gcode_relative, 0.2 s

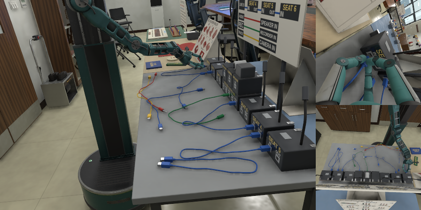R -139 649 40, 9 87 -48, 89 15 44, 5, tips 0 -15 151, 2 1 146, -14 8 152. Base. Camera 1369 215 508, -90 7 -43, 12 99 -10

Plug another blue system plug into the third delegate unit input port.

G91 G1 X0.6 Y2.5 Z0.0 A0.0 B0.0 C0.0 S0.0
